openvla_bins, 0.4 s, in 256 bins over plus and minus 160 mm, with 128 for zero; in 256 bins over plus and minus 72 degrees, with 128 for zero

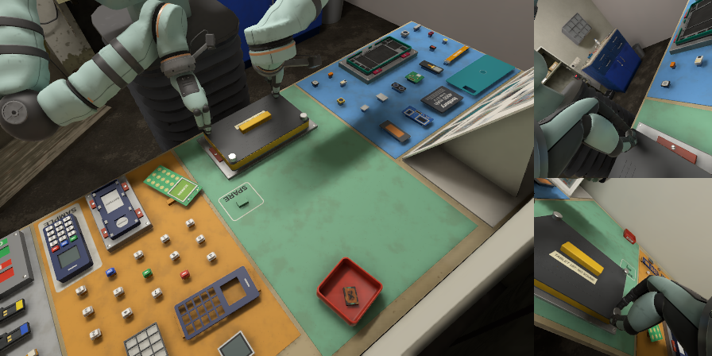R -128 -109 664, 9 59 80, 34 74 -58, 4, tips 12 28 104, 13 51 105, 6 38 53. L 16 -199 716, 8 59 81, 18 79 -59, 3, tips 14 -28 104, 13 -49 105, 6 -38 53. Base. Camera 500, -9 -59 -80

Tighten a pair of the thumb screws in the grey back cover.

127 128 128 125 109 103 21 127 122 128 127 136 129 128 128 128 128 128 128 125 110 102 22 128 137 130 126 118 130 128 128 128 128 128 128
